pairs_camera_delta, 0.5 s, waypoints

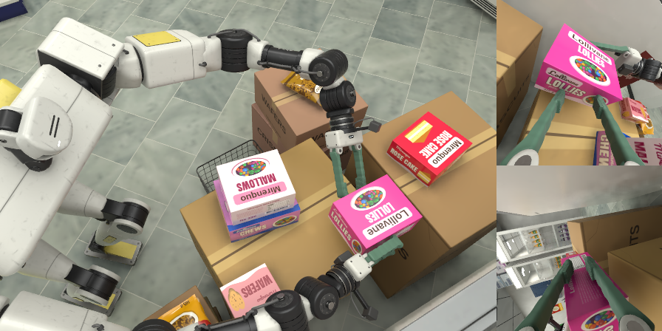R 349 198 953, 82 -35 46, -18 60 78, 25. L 278 64 1040, 17 98 5, -81 16 -57, 60. Camera 1582, -3 -52 -86

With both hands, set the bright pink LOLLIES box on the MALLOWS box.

R: position x=-6 y=-51 z=-65 rotation rx=+0.3 ry=-0.5 rz=-1.5 grip=+1 | L: position x=+0 y=-36 z=-73 rotation rx=-0.2 ry=-0.1 rz=-0.4 grip=-1
